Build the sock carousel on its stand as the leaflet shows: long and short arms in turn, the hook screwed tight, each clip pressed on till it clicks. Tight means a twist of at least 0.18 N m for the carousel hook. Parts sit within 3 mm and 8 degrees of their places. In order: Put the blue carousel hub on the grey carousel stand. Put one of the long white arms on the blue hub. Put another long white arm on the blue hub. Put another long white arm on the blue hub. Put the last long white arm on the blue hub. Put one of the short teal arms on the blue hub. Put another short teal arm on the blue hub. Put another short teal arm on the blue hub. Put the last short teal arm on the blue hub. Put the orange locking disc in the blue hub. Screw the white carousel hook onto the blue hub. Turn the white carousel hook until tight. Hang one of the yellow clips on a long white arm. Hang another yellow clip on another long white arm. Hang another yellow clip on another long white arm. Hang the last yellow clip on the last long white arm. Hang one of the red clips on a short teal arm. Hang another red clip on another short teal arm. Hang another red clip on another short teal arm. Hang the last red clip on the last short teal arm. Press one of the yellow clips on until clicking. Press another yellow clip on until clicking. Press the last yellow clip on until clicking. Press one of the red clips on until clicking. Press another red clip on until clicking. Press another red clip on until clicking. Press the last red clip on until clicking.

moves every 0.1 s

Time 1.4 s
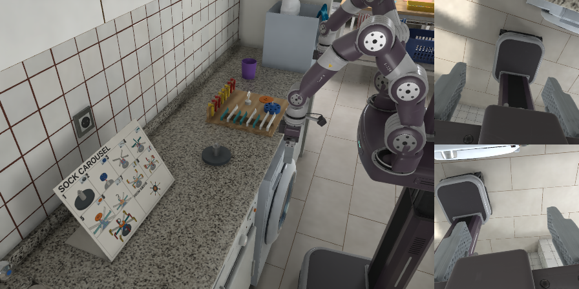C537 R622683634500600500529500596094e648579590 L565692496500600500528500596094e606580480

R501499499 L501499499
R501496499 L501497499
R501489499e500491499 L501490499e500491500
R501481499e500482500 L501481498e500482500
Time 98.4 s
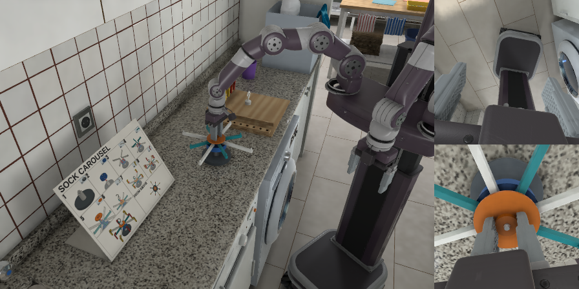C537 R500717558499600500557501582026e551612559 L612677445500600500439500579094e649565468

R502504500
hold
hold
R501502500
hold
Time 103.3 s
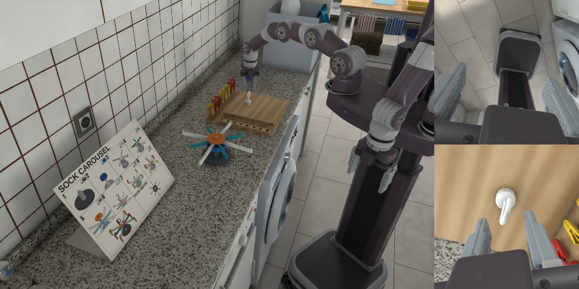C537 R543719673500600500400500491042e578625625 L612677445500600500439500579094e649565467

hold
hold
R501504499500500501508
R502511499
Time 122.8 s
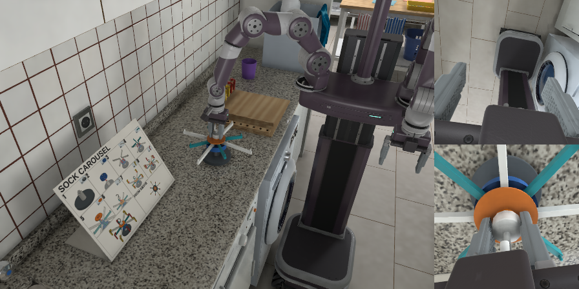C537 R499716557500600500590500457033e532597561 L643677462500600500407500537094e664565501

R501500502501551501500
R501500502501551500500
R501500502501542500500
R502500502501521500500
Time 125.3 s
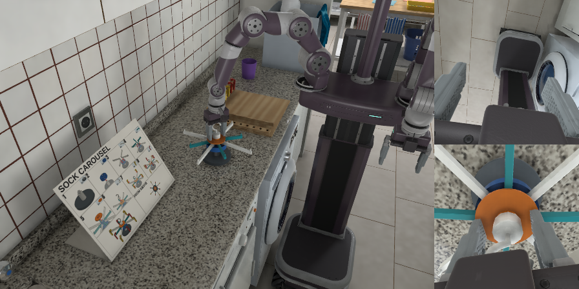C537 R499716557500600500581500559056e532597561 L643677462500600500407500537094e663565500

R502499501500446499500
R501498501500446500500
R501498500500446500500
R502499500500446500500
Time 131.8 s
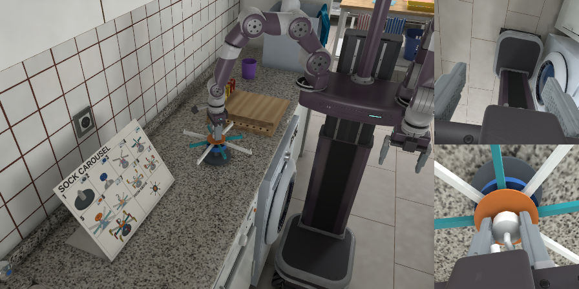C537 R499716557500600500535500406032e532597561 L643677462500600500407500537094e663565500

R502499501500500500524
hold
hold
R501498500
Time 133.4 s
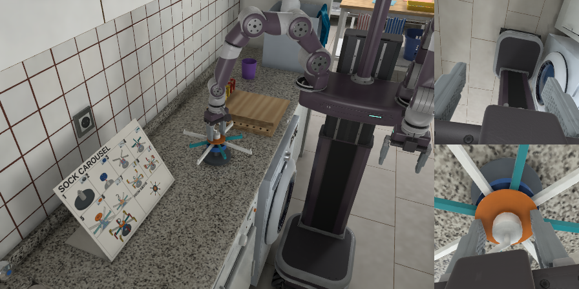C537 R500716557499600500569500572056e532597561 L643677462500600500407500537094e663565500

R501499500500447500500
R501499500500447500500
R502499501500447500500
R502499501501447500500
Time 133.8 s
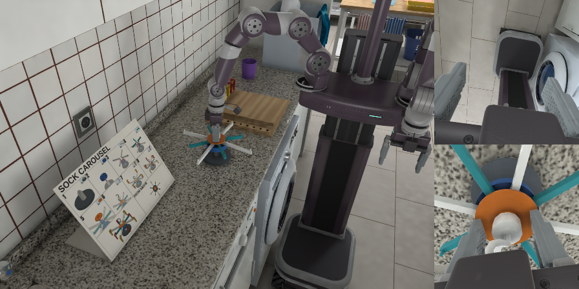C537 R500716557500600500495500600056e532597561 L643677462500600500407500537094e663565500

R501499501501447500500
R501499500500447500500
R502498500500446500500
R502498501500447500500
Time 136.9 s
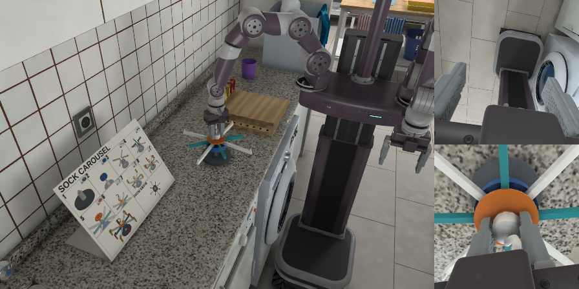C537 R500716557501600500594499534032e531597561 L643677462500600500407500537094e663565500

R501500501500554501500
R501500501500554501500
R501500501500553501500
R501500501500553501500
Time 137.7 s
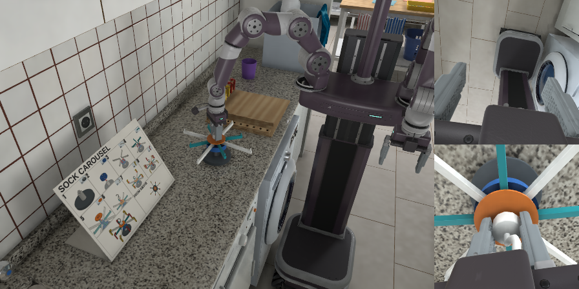C537 R500716557500600500537500407032e531597561 L643677462500600500407500537094e663565500

hold
R501500501500500500500
hold
hold
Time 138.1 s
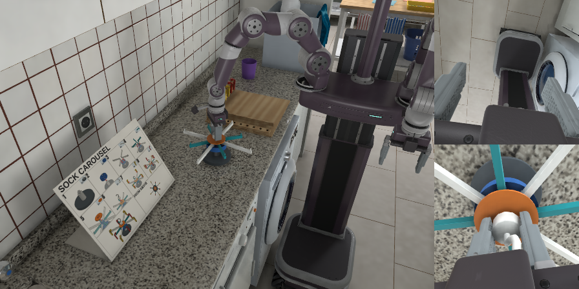C537 R500716557500600500534500406032e531597561 L643677462500600500407500537094e663565500

R501499500500500500524
hold
hold
hold
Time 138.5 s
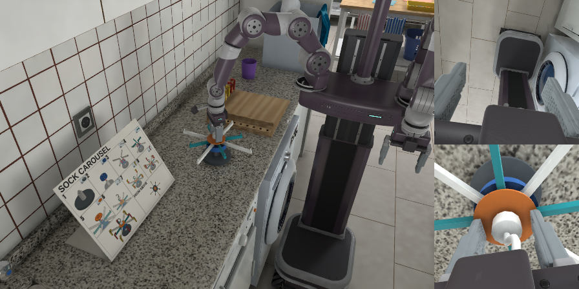C537 R499716557500600500534500406056e531597561 L643677462500600500407500537094e664565500

R502499501500499500500
R502499501500482501500
R502499502501459501500
R501499501501448501500
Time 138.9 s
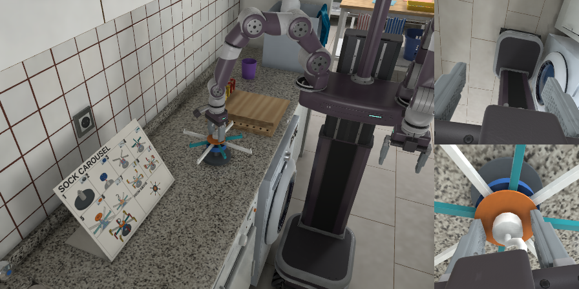C537 R500716558500600501569501427056e532597561 L643677462500600500407500537094e664565500

R501499500500445500500
R501498500500444500500
R501498501500444500500
R502498501500445500500
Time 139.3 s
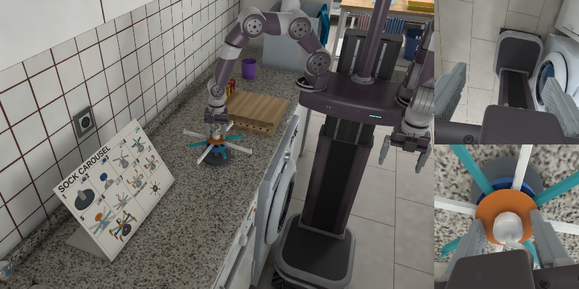C537 R499716557499600501600501504056e532597561 L643677462500600500407500537094e663565500

R502499501500445500500
R501499501500444500500
R501499500500444500500
R502499500501445500500
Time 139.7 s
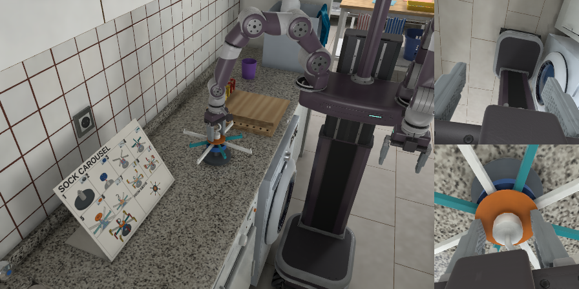C537 R499716557499600500562500578056e532597561 L643677462500600500407500537094e663565500

R502499501501445500500
R501498501500445500500
R501498500500444500500
R502499500501444500500
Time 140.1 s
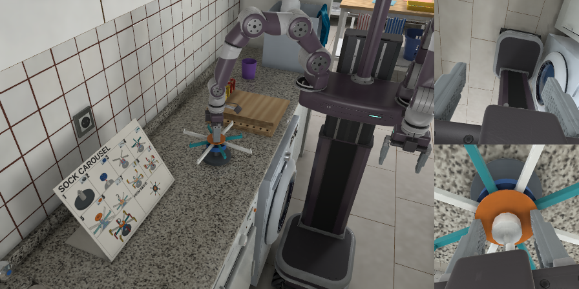C537 R499716557499600500481500598056e532597561 L643677462500600500407500537094e663565500

R502499501501445500500
R502499501500445499500
R501499501500444500500
R501499500500444500500
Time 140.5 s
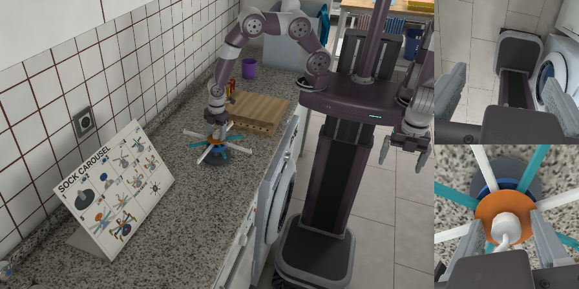C537 R499716558499600500414499550056e531597561 L643677462500600500407500537094e663565500

R502499500501445500500
R501498501501445500500
R501498501500445500500
R502499500500444500500
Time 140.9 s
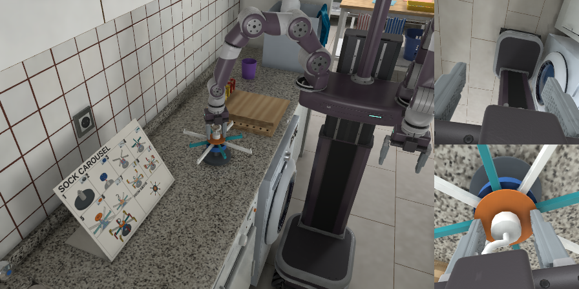C537 R499716558500600501405500468056e531597561 L643677462500600500407500537094e663565500

R502499500500445500500
R501499501500462500500
R501499501500484500500
hold
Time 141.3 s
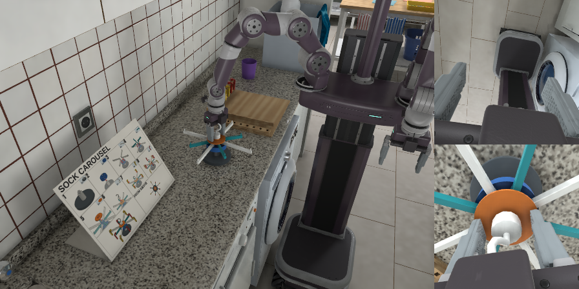C537 R499716557500600501430500429056e531597561 L643677462500600500407500537094e663565500

hold
R502499501500501501460
R502499501500501501460
R502498500500500500465
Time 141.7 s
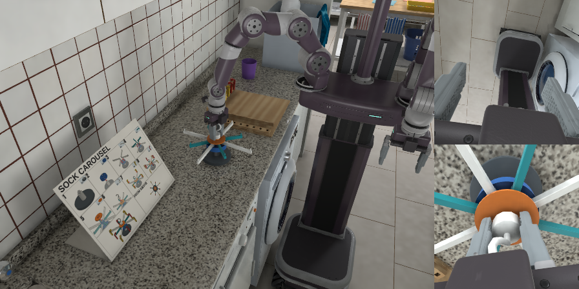C537 R499716558499600501429500430032e531597561 L643677462500600500407500537094e663565500

hold
R501499500
hold
R502500500
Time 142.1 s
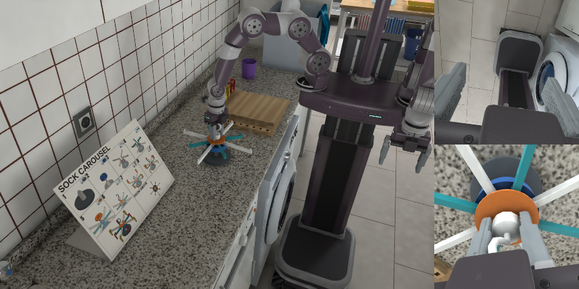C537 R499716558500600501429500429032e531597561 L643677462500600500407500537094e664565500

hold
R501501500
hold
R502501500500501500500
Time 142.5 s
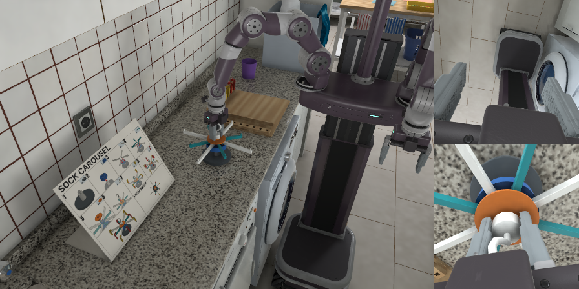C537 R499716558499600501429500429032e531597561 L643677462500600500407500537094e663565500

R502500500500515500500
R501500500499535500500
R501500500499547500500
R501500500500550500500
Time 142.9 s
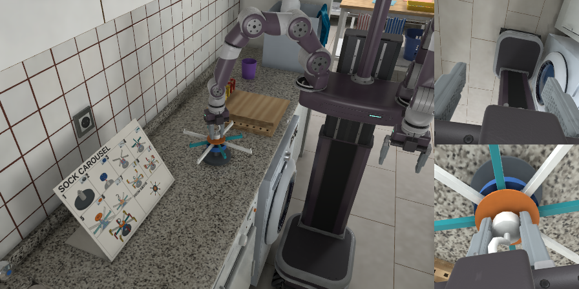C537 R500716558500600501403500476032e531597561 L643677462500600500407500537094e663565500

R501500500500550500500
R501500500499550501500
R501500500499550501500
R500500500499550500500
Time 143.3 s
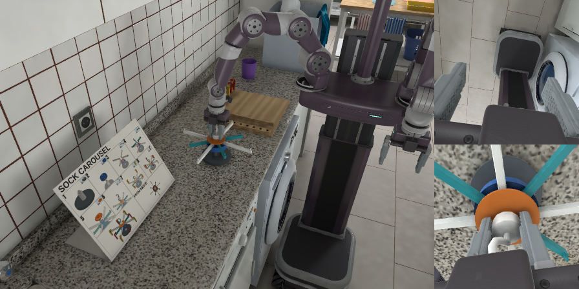C537 R500716558500600501413500550032e531597561 L643677462500600500407500537094e663565500

R500500500500550500500
R500500500500550501500
R500500500499549501500
R500500500499549501500
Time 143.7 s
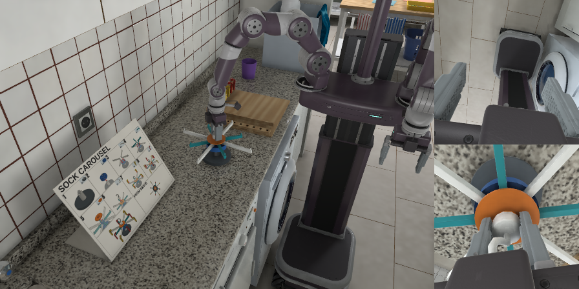C537 R500716557500600500471500596032e531597561 L643677462500600500407500537094e663565500

R500500500500542501500
R500500501500530501500
R500500501500524501500
R500500501500522501500
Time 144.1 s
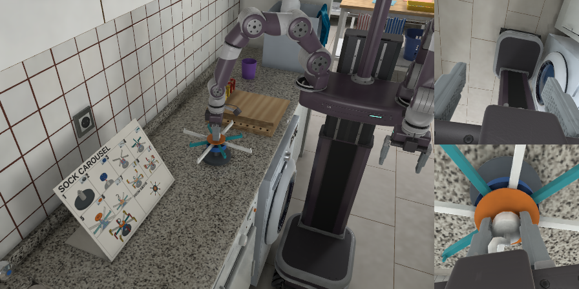C537 R500716557500600500517500599032e531597561 L643677462500600500407500537094e663565500

R500500501500522501500
R500500501500522501500
R500500501500522501500
R500500501500522501500
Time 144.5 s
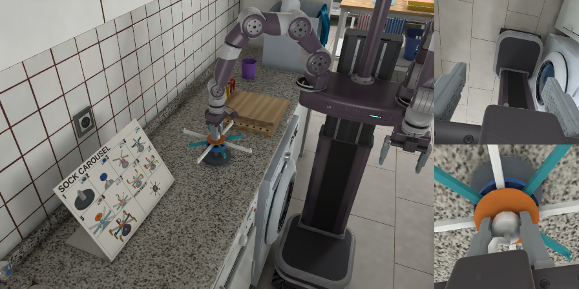C537 R500716557500600500548500588032e531597561 L643677462500600500407500537094e663565500

R500500501500522501500
R500500501500522501500
R500500501500522501500
R500500502500522501500
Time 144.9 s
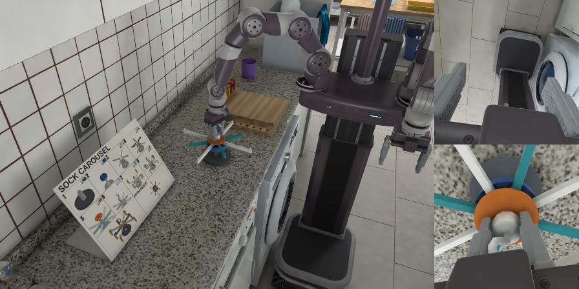C537 R500716557500600500574500567032e531597561 L643677462500600500407500537094e663565500

R500500502500522501500
R500500502500523501500
R500500502501522501500
R500500502501522501500
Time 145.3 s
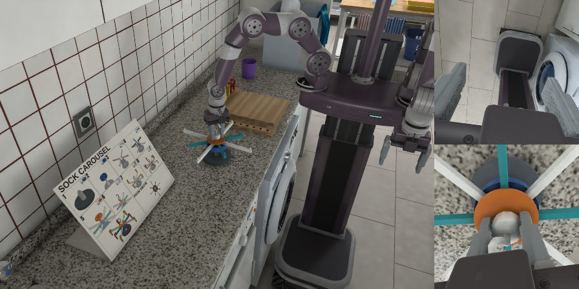C537 R500716557500600500592500539032e531597561 L643677462500600500407500537094e663565500

R500500502500522501500
R500500502500522501500
R500500502500523501500
R500500502500523500500
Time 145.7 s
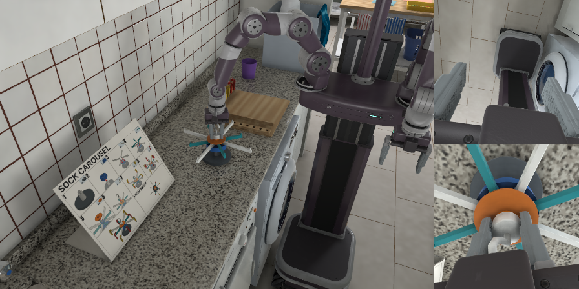C537 R500716557500600500600500506032e531597561 L643677462500600500407500537094e664565501

R501500502500518500500
R501500502500512501500
R501499501500499500500
hold
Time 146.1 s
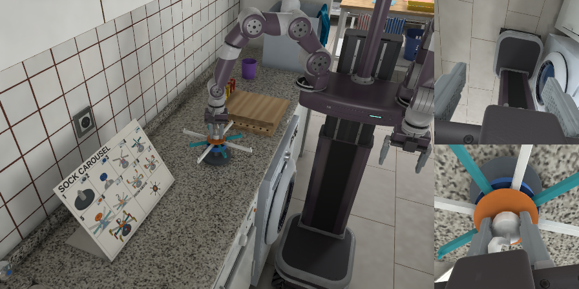C537 R500716557500600500600500498032e531597561 L643677462500600500407500537094e664565500

hold
hold
hold
R501499501500500500511
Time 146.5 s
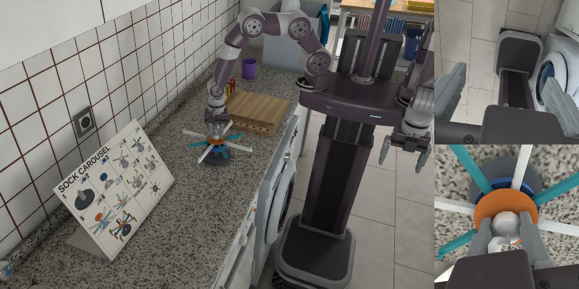C537 R500716557500600500600500498032e531597561 L643677462500600500407500537094e663565500

hold
hold
hold
hold
R502493500
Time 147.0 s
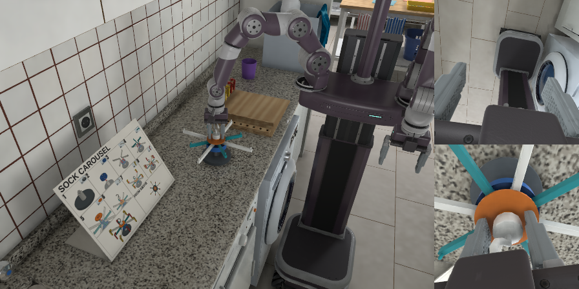C537 R499717557500600500600500497043e531597561 L643677462500600500407500538094e664565500

R502485500
R501477501
R501471501
R501465500
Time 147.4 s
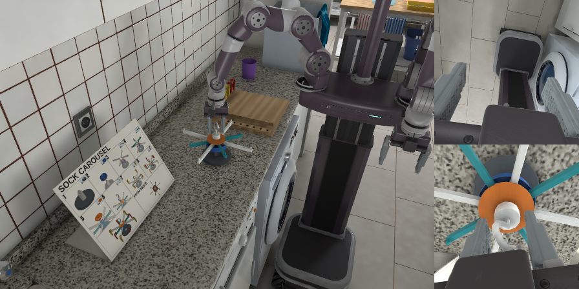C537 R499707557500600500600500498043e535590562 L643677462500600500407500537094e664565500

R502460500
R501454505500498500500
R499449513500495500500
R498453527500488499500
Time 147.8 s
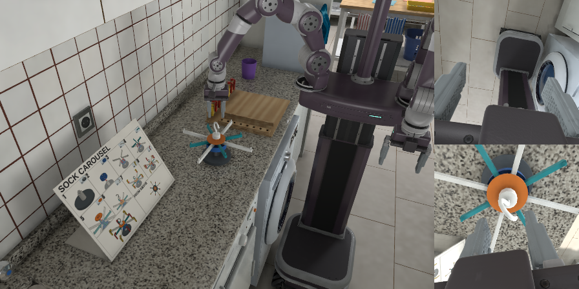C537 R499688560499600500600501501043e545578564 L643677462500600500407500537094e663565500

R497461542501482499500
R495474554501478500500
R493485560501475500500
R493495562502473500500
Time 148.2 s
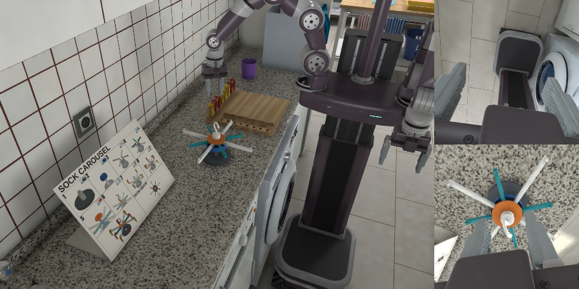C537 R497675581499600500594501533043e549573575 L643677462500600500407500537094e664565500

R494500563502473500500
R494506563502474501500
R494510562502474501500
R494517559502474501500
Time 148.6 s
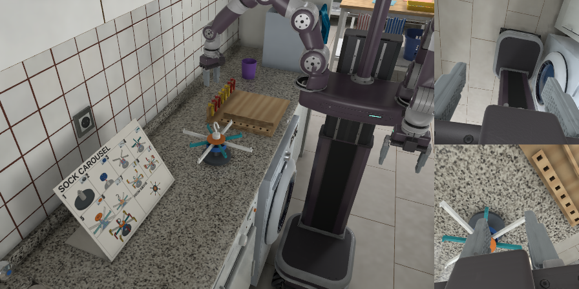C537 R494678608498600501574501567043e546578588 L643677462500600500407500537094e664565500

R495525557502476501500
R495534551502479501500
R496542544502481502500
R498548532502486502500
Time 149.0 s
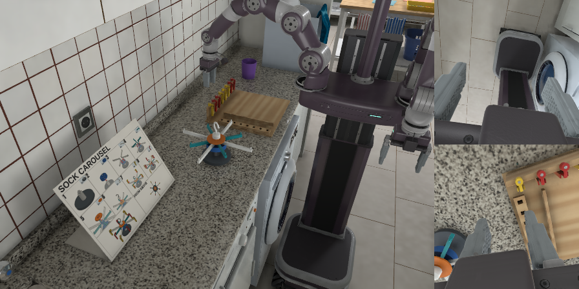C537 R492692631497600501548501588043e539591602 L643677462500600500407500537094e664565500

R499550521501491501500
R500544512501495501500
R501537505501498501500
R501526501
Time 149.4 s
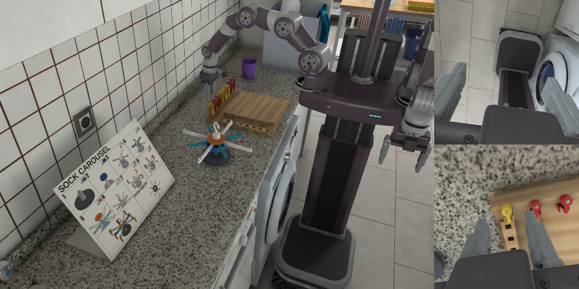C537 R491712637497600501540501592043e535606609 L643677462500600500407500537094e664565500

R502516500
R502507500
R501502500
hold
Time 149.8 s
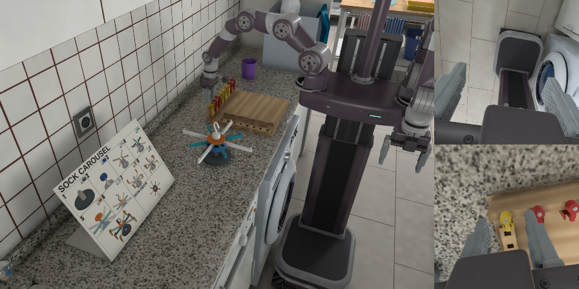C537 R491716637496600501540500592043e534609609 L643677462500600500407500537094e664565500

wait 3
R501499499
hold
R501499499
hold
hold
R501503499501500499482
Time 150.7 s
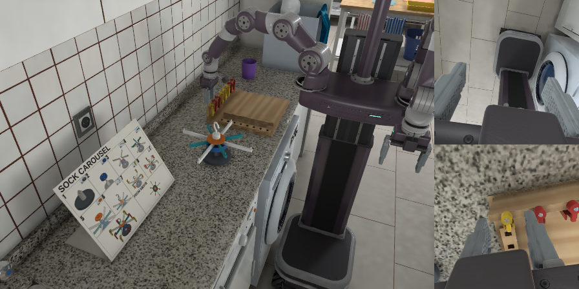C537 R491716637496600501540500592043e534609609 L643677462500600500407500537094e664565500

R501508499
R501511499
R501511500
R501507500
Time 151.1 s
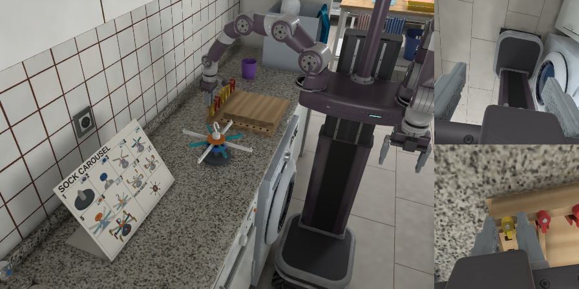C537 R491721637497600502540499592025e532613609 L643677462500600500407500537094e664565500

R501504500
R501502500
hold
hold
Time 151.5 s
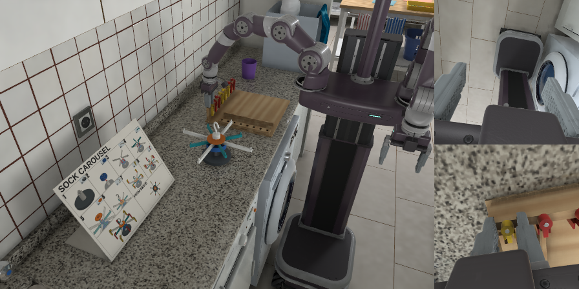C537 R491723637497600502540499592025e532614609 L643677462500600500407500537094e664565500

hold
R501498500500500500475
hold
hold
hold
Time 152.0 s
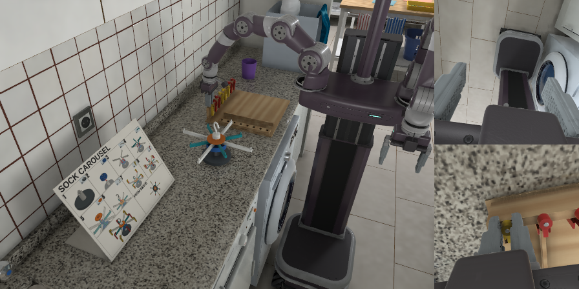C537 R491722637497600502540499592014e532614609 L643677462500600500407500537094e664565500

R501493499
R501483499
R500473498500497500500
R499465494500492500500
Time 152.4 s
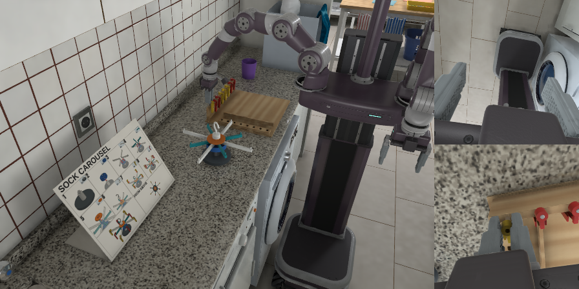C537 R491716637497600503538499593014e533609608 L643677462500600500407500537094e664565500

R495462485499482500500
R490464474499467499500
R487471466500457499500
R485481463500454499500
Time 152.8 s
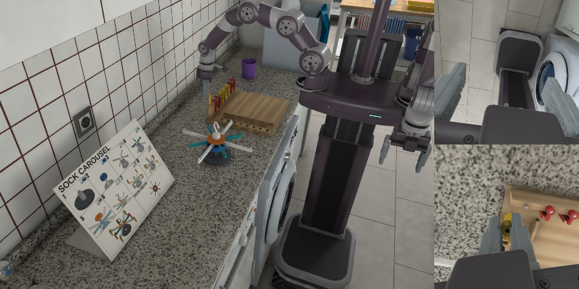C537 R487701626496600501494499600014e534598601 L643677462500600500407500537094e664565500

R485489463500453499500
R485493463500453500500
R487496463499453500500
R487497464499454500500
